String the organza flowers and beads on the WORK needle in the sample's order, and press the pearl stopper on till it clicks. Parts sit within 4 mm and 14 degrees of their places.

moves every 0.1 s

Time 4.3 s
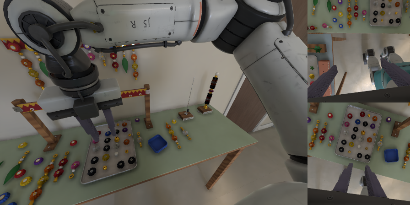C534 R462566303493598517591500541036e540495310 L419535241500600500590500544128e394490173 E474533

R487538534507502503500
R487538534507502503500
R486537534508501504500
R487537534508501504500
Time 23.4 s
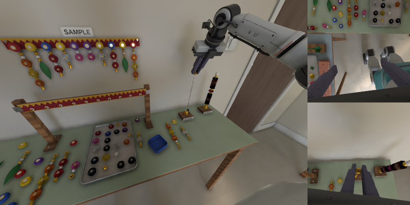C534 R558545398495587549599500511017e601517308 L419536241500600500590500544128e394490173 E474533

R500500500
hold
R500501500
R500505500
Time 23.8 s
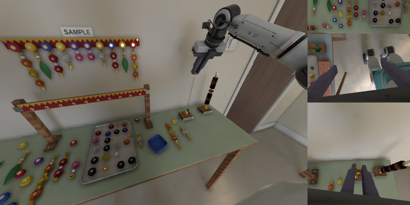C534 R558546398495586550599500510017e601517308 L419536241500600500590500544128e394490173 E474533

R500510500
R500513500
R500515500
R500519500
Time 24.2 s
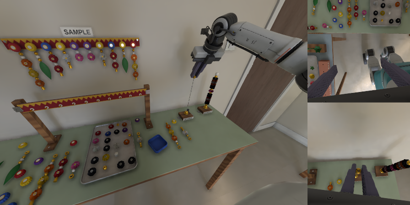C534 R558551398495586550599500510017e603519307 L419536241500600500590500544128e394490173 E474533

R500525500
R500535500e508510497
R500545500e509512496
R500549500
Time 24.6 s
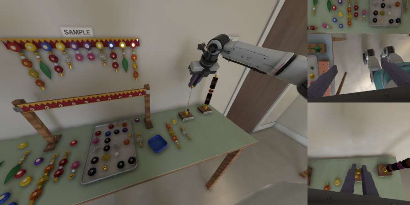C534 R558569398495587550599500510017e606524306 L419536241500600500590500544128e394489173 E474533

R500549500
R500549500
R500550499
R500549500
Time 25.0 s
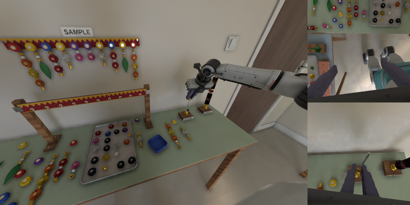C534 R558591398495587550599500510017e608531306 L419536241500600500590500544128e394490173 E474533

R500548500
R500542500
R500534500e497503503
R500525500e497502503
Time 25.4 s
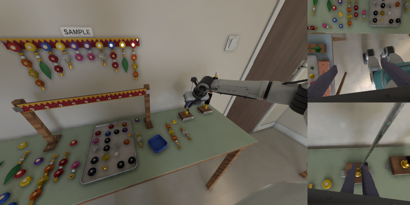C534 R558608398495587550599500510017e608534307 L419536241500600500590500544128e394490173 E474533

R500517501500500500525
R500510500
hold
hold
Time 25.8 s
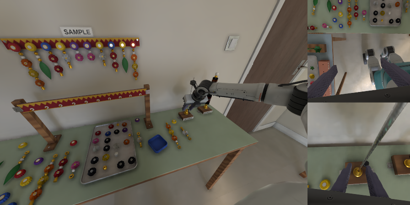C534 R558612398495587550599500510042e607535307 L419536241500600500590500544128e394490173 E474533

hold
hold
R501498492
R501497482
R500495468
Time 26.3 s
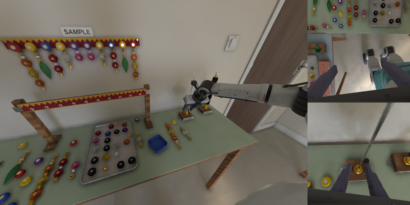C534 R558611394495587550599500510042e610536305 L419536241500600500590500544128e394489173 E474533

R496493458500499500500
R480489461500497500500
R463486470500495500500
R454485478499494500500
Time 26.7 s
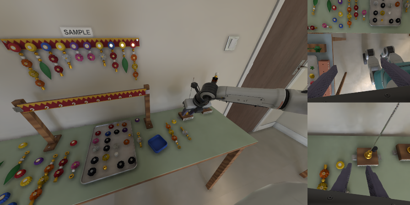C534 R550606378493586550599500514042e614536300 L419536241500600500590500544128e394489173 E474533

R451486483499494500500e479486520
R449488485500494500500
R449489485500494500500
R448491485499494500500
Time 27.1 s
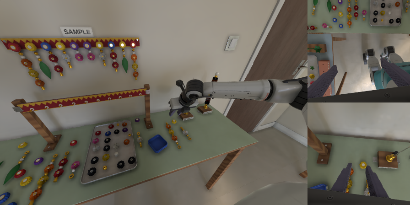C534 R528601371488586549597500523042e604531309 L419535241500600500590500544128e394489173 E474533

R449493485499494500500
R448496485500494500500
R448498485500494501500e463490518
R448500485500493501500
